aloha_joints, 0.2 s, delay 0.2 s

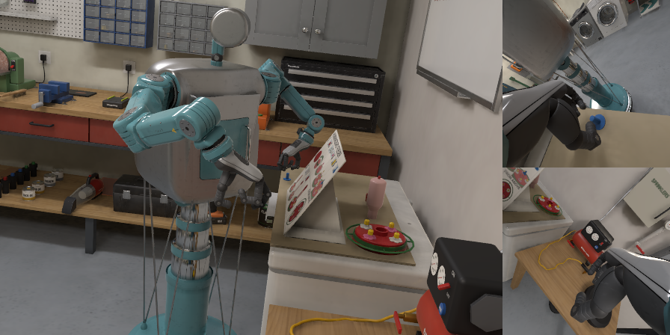R joints 82 44 -44 51 87 -88 -50, 601 -379 261, 0 0 -100, 61 79 0, 26, tips 16 18 107, 16 75 108, 6 44 74. L joints 86 136 -123 113 113 -73 -133, 16 469 45, -1 0 -100, 9 100 0, 18, tips 17 -24 106, 17 -70 108, 7 -43 74. Torso joints 353. Base. Camera 1337 -1129 682, -66 69 -29, 70 71 10
[1.508, 2.375, -2.149, 1.976, 1.973, -1.281, -2.315, 0.19, 0.017, -0.024, 0.106, 0.017, -0.070, 0.108, 0.007, -0.043, 0.074, 1.435, 0.759, -0.764, 0.887, 1.519, -1.531, -0.871, 0.27, 0.016, 0.018, 0.107, 0.016, 0.075, 0.108, 0.006, 0.044, 0.074, 0.353, 0.000, 0.000, 0.000]

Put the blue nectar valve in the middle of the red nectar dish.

[1.558, 2.334, -2.241, 1.922, 1.962, -1.234, -2.341, 0.19, 0.017, -0.023, 0.106, 0.017, -0.070, 0.108, 0.007, -0.043, 0.074, 1.435, 0.759, -0.764, 0.885, 1.519, -1.530, -0.873, 0.27, 0.016, 0.019, 0.107, 0.016, 0.075, 0.108, 0.007, 0.044, 0.074, 0.353, 0.000, 0.000, -0.001]
